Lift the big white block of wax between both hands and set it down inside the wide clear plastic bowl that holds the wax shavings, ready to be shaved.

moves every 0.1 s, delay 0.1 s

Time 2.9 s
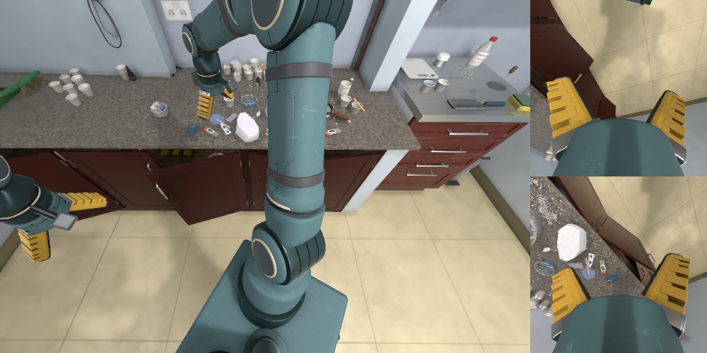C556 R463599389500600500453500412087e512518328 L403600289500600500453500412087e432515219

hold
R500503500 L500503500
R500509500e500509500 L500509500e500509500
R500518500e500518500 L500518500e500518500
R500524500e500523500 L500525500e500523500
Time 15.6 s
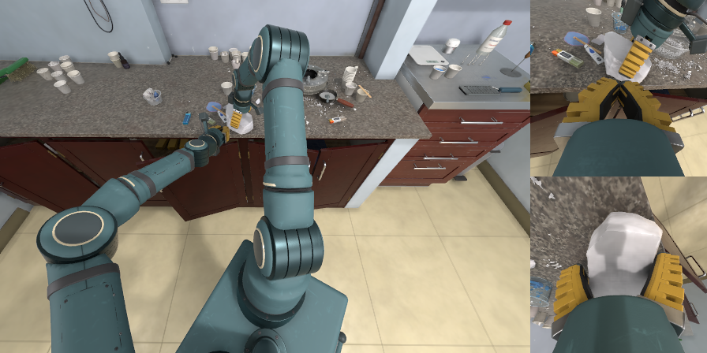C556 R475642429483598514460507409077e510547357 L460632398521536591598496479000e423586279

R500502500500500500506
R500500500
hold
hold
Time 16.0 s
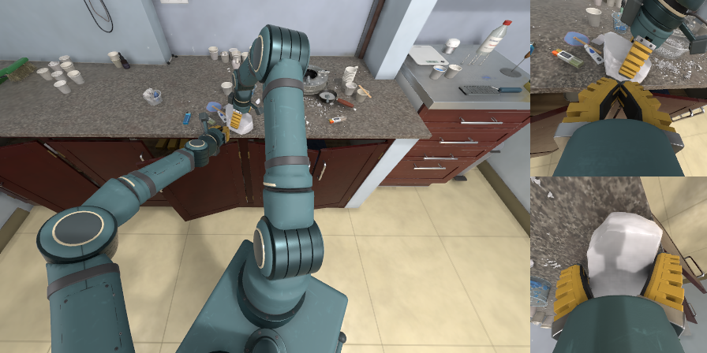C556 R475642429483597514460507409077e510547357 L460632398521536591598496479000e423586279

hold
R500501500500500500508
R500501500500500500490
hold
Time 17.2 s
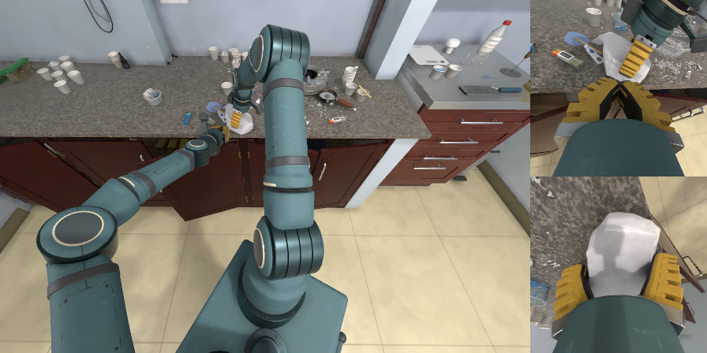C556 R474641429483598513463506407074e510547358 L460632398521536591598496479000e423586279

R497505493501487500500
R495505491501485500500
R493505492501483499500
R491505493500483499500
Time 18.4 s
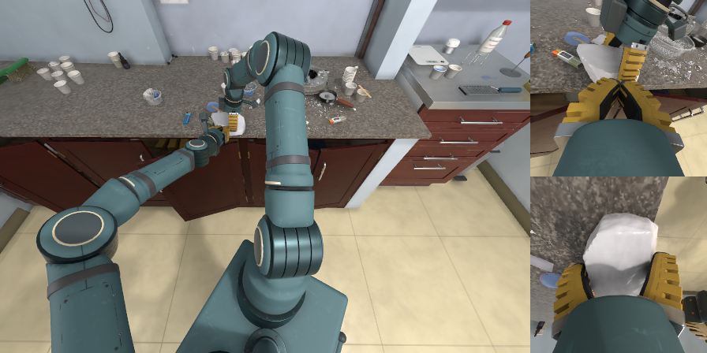C556 R465642424478598501521506402073e511551360 L460632398521536591598496479000e423586279

hold
hold
hold
R500500500500500500500
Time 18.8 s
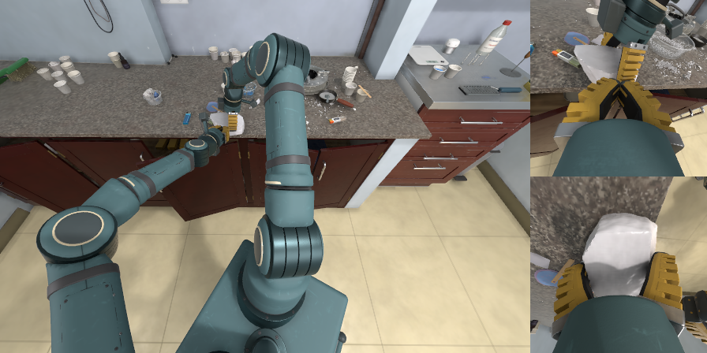C556 R464642424478598500525506403073e511552361 L460632398521536591598496479000e423586279

hold
R500501501
hold
R500500500500500500500
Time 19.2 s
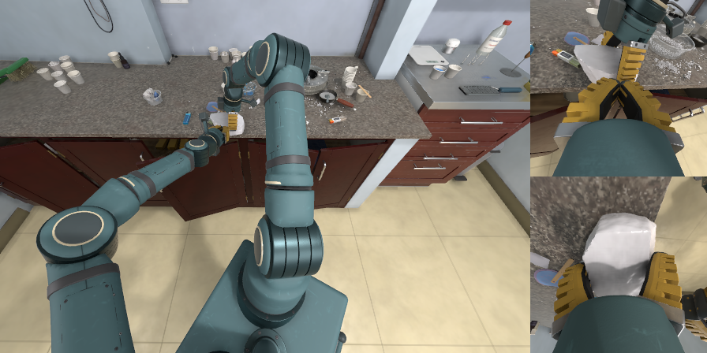C556 R464641424478598499525505403072e511552361 L460632398521536591598496479000e423586279

hold
hold
hold
hold
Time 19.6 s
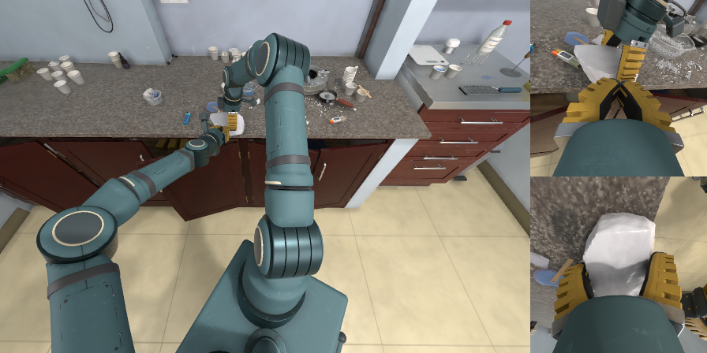C556 R464641424478598498525504403071e511552360 L460632398521536591598496479000e423586279

R500502501501500500515
hold
hold
hold
hold
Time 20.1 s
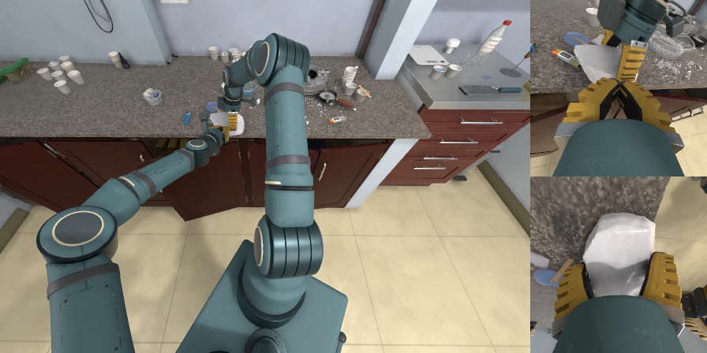C556 R464641424478598498525504403071e511552361 L460632398521536591598496479000e423586279

R500500500
R501496500
R503491501502501501500
R508483501503501500500
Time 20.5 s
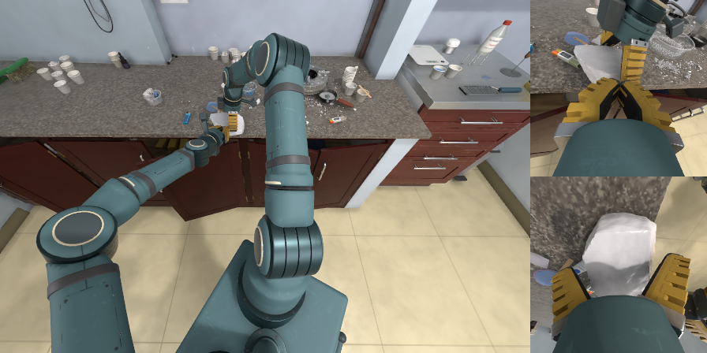C556 R464641424478598499525505403087e511552360 L460632398521536591598496479000e423586279

R517474502504501499500
R528472504505501498460
R541479507508503498460
R550489508510504497460
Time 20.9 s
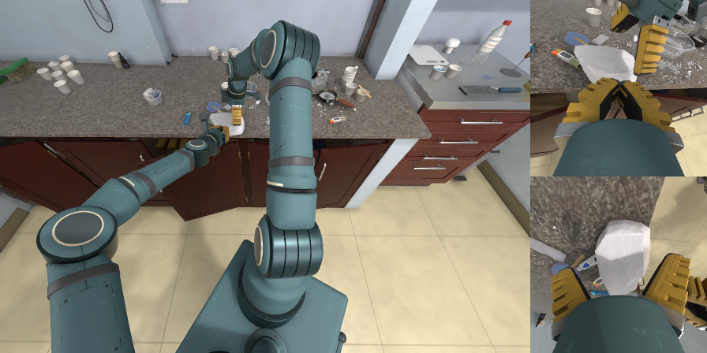C556 R473631425480598507523511403087e517542354 L460632398521536591598496479000e423586279

R553496509510504496500
R554499510511503496460
R554501510511503496476
R553500510511504496500
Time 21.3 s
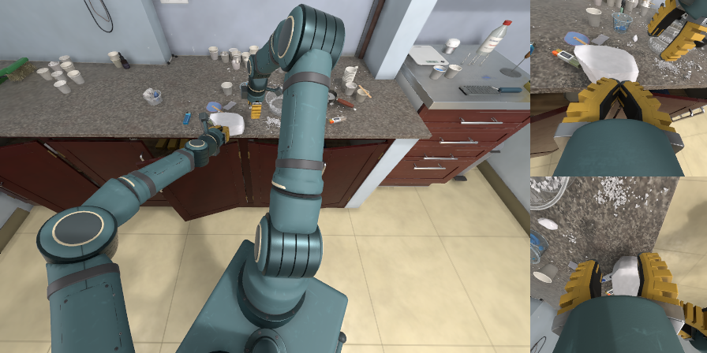C556 R495629429485596523519525405049e525537349 L460632398521536591598496479000e423586279

R553500510511504496500
R553502511510503497500
R552507512509503497500
R543513514507503498500
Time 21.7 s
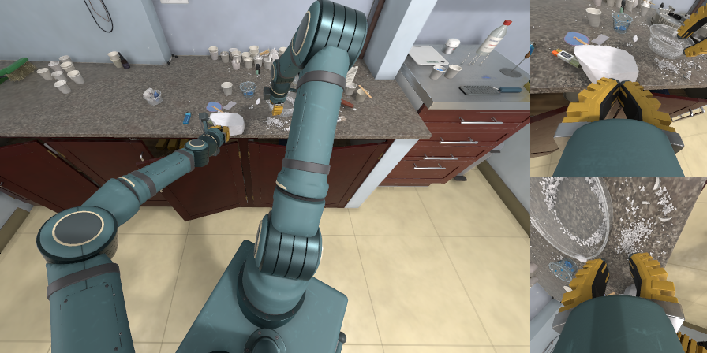C556 R515629433491593536516537408030e530536347 L460632398521536591598496479000e423586279

R528521515
R513526514
R502524512
R499520509
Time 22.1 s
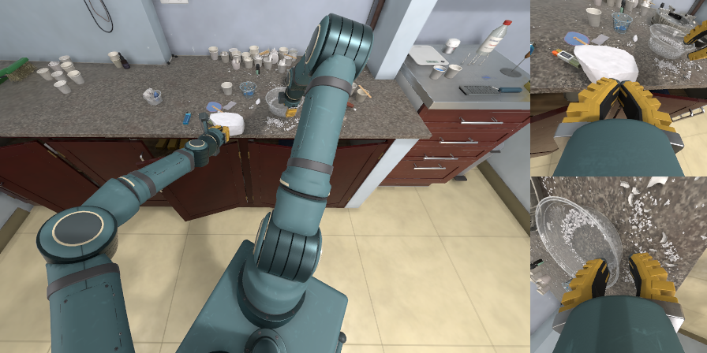C556 R527637439493591542514542410030e535542351 L460632398521536591598496479000e423586279

R498514507
R500509505
R500505502
hold
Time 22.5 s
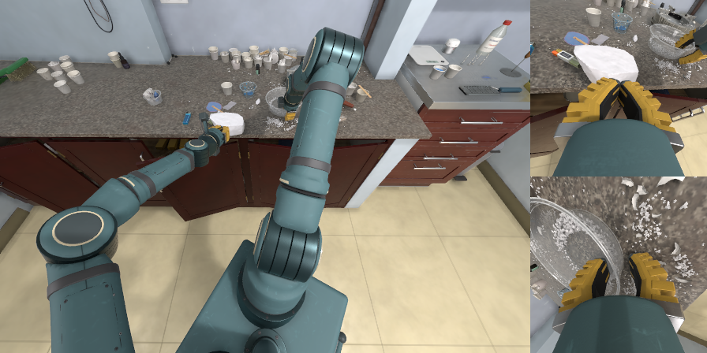C556 R527643442493591542514542410030e535548355 L460632398521536591598496479000e423586279

hold
hold
hold
R500500500500500500476
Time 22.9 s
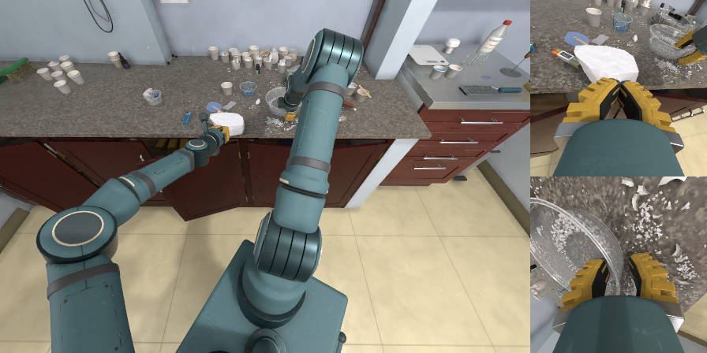C556 R527644442493591542514542411030e535548355 L460632398521536591598496479000e423586279

hold
hold
hold
hold
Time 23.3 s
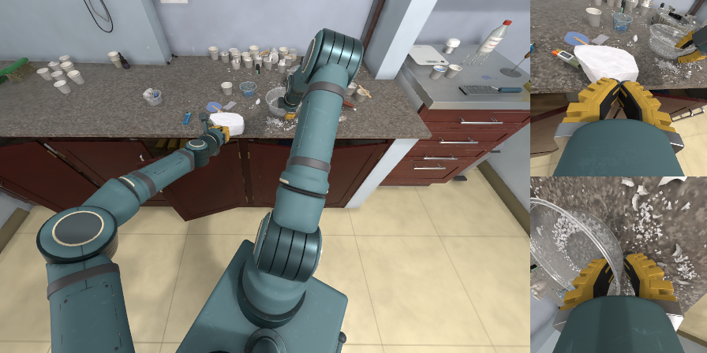C556 R527644442493591542514542411007e535548355 L460632398521536591598496479000e423586279

hold
hold
hold
R500498500501500500500
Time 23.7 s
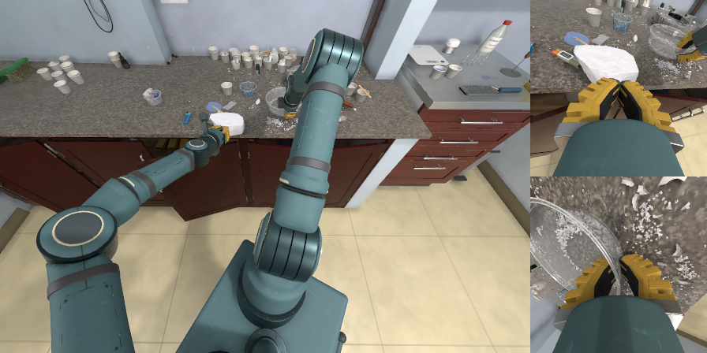C556 R527644442493591542514542411005e535548355 L460632398521536591598496479000e423586279

R500494500502500500500
R500489500503500500500
R500486500503500500500
R500485500504500501500
